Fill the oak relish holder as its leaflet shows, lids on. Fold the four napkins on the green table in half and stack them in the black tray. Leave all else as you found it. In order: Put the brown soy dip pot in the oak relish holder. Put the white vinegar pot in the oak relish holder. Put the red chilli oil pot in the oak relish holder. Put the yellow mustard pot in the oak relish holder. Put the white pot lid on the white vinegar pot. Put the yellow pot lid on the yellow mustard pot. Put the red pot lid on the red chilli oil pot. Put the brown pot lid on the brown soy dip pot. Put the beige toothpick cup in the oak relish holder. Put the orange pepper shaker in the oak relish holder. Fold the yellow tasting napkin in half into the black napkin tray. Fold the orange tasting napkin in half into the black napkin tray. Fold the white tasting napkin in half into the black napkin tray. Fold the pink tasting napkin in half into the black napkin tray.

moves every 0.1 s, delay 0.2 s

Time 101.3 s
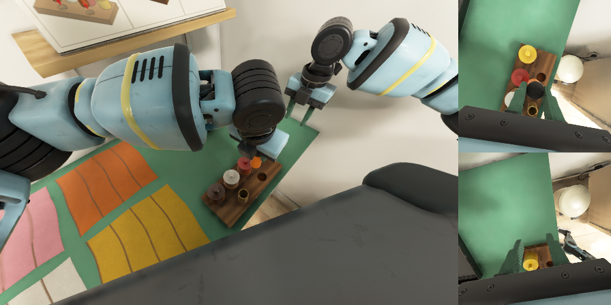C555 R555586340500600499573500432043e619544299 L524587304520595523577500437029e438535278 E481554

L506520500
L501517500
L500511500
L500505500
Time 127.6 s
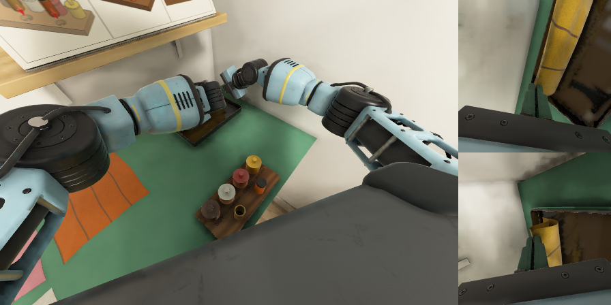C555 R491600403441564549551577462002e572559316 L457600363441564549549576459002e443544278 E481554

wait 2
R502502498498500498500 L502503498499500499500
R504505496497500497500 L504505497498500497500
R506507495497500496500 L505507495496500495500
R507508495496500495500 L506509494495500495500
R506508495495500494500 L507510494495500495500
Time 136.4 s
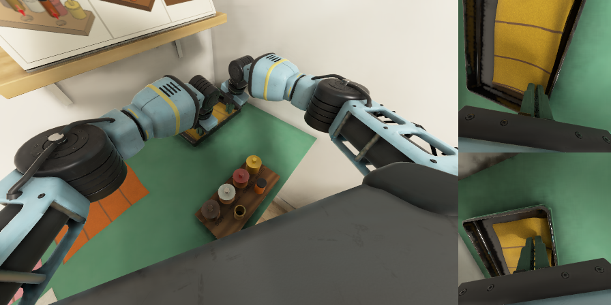C555 R501614388476595521571533438010e562554318 L472615353475595521571533437011e444550278 E481554

R501486499507500509500 L497485499507499509500
R501485499508500510509 L497484498508500509509
R501485498508500510500 L497485497508500509500
R501485497508500510508 L496485496508500510508
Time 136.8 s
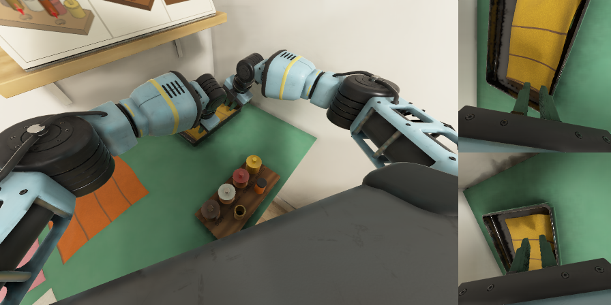C555 R501608388465588531566547442027e576553317 L471609353465588531566547442027e441546278 E481554

R502485497508500509500 L496485495508500510500
R502486497507500509505 L497485494507500509505
R501488498506500508500 L497487495506500508500
R502490498506499506503 L497490496506500506503
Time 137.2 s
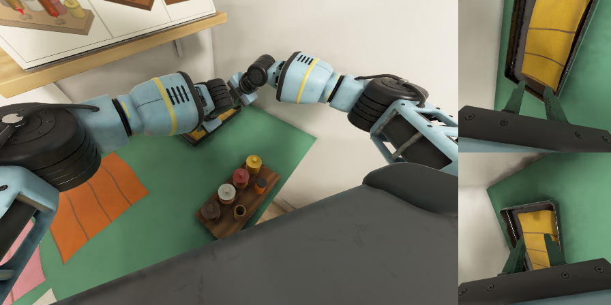C555 R502601387453578541558563448040e587554315 L469603351453578541558563449040e439542278 E481554

R501493498504499505500 L498493497504500504500e500492500
R501495499503500504500 L499495498502500503500
R500497500 L500497499501500502500
hold
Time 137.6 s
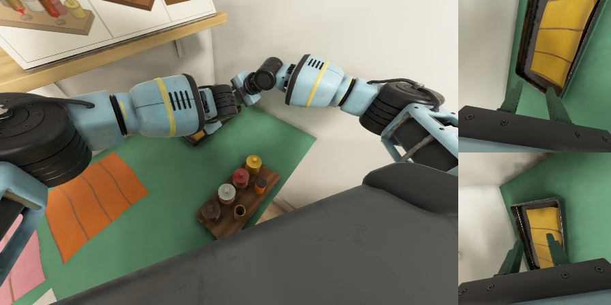C555 R503598386447571547553571454043e593555313 L468599349447571547553570453043e438539278 E481554

hold
hold
B500500501
B501503510
B502508526
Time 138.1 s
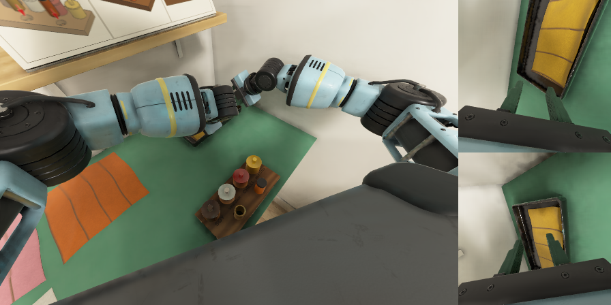C555 R503598386447571547553571454043e593555313 L468599349447571547553571453043e439539278 E481554

B503513543
R497500499 B504516556
B505518562
B504517561
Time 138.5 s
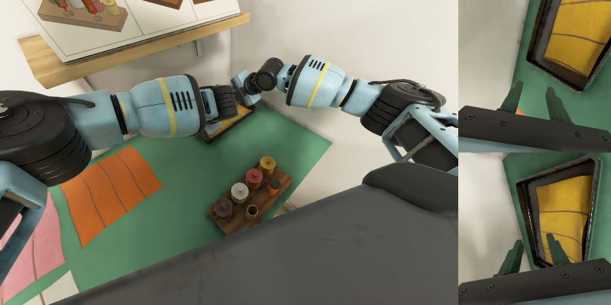C555 R503598386446571546553571454043e593555313 L468599349447571547553571453043e439539278 E481554

B504515553
B503512541
B502507525
hold
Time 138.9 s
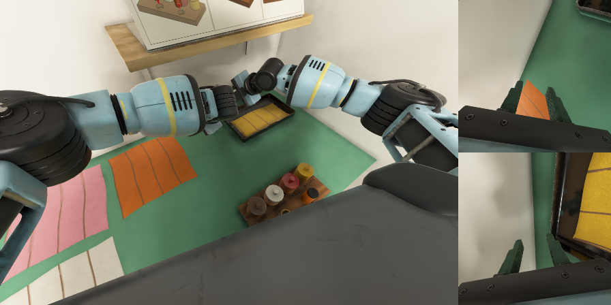C555 R503598386447571547553571453043e593555313 L468599349447571547553571453043e439539278 E481554

hold
R498500495500501500500 L498500497500501500500 B500500500
R492500490500503500500 L490500492500503500500
R486499484500505500500 L483499487500505500500
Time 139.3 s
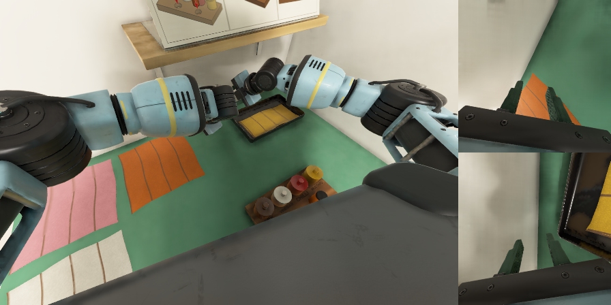C555 R501598385447571547553571453043e592555313 L467599348448571547553571452043e437538278 E481554

R485500478500507500500 L481499483500506500500
R482500471500509500500 L477499478500508500500
R477499467500510500500 L471499474500510500500e454488485
R473499464500511500500e483504504 L467499472500511500500e452486481
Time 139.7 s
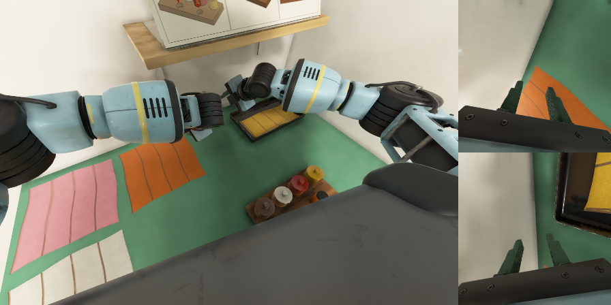C555 R496598376452571552548571448043e591557313 L459599341452571552548571448043e422535275 E481554

R473499462499511500500e477504505 L466500470500510500500e453489477
R472500462498509499500e472506505 L466501470498509500500e455491475
R470503462497507498500e467506505 L464503471496507499500e456494471
R468505463495504497500e462502505 L462504473495504497500e459496468
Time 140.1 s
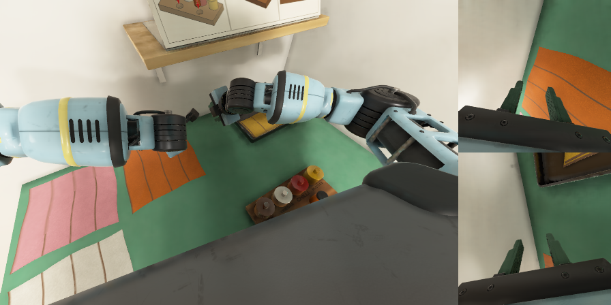C555 R482598358462572558539570439043e581559315 L443599327462572558538570439043e401530265 E481554

R467505465493501496500e461501503 L462506474494501496500e462497466
R468505467493500495500e461500501 L463505475493500496500e467498466
R471505469493500496500e463501499 L466505477493500496500e471499467
R475504474494500497500e469501498 L472505481494500496500e477500471
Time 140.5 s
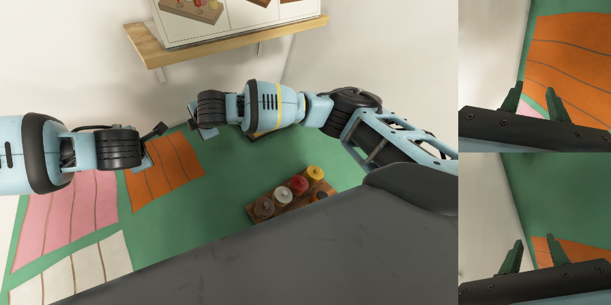C555 R468600342468579552541561432043e565560317 L426601315468579552541561432043e384529250 E481554

R481503480496500497500e475500498 L478504485495500497500e483500477
R487502486497500498500e482499498 L484502489497500498500
R491501491498500499500 L489501493498499499500
R496500496
